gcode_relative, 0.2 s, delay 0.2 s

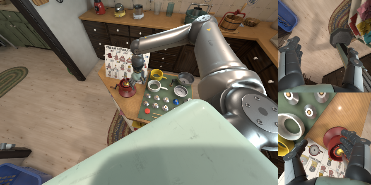R 523 -248 148, 0 -1 -100, -4 100 -1, 91, tips 0 -58 145, 23 52 147, 0 51 147, -23 51 146. L 348 438 365, 0 0 -100, 0 -100 0, 126, tips 0 76 145, 23 -74 147, 0 -74 147, -23 -74 147. Base. Head -29 57. Camera 115 -33 742, 47 -26 -84, -48 -88 0

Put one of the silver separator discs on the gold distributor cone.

T1 G91 G1 X-24.0 Y-21.2 Z-25.3 A0.2 B0.2 C-5.0 S69.2
T1 M100 (thumb) 0.0 5.5 0.9
T1 M100 (index) 0.0 -0.7 0.0
T1 M100 (middle) 0.0 -0.5 0.0
T1 M100 (ring) 0.0 -0.5 0.0
